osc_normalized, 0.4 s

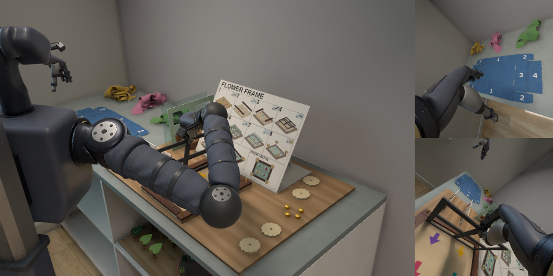R 360 -351 196, 37 15 -92, 62 70 36, 0, tips 15 39 123, 23 52 125, 6 52 125, -10 43 56, -22 41 51. L 594 216 301, 0 0 -100, -100 0 0, 96, tips 15 12 123, 21 -106 124, 4 -106 125, -13 -107 122, -28 -104 102. Base. Camera -720 -634 748, 88 18 -44, 18 -98 -5

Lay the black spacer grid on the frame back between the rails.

[-0.082, -0.092, -0.079, 0.025, -0.010, 0.000, 0.96, -0.020, -0.134, 0.051, 0.018, 0.085, 0.032, 0.004, 0.067, 0.031, 0.000, 0.000, 0.000, 0.000, 0.000, 0.000, 0.000, 0.000, 0.000, 0.000, 0.000, 0.000, -1.00, 0.000, 0.000, 0.000, 0.000, 0.000, 0.000, 0.000, 0.000, 0.000, 0.000, 0.000, 0.000, 0.000, 0.000, 0.000, 0.000, 0.000, 0.000]
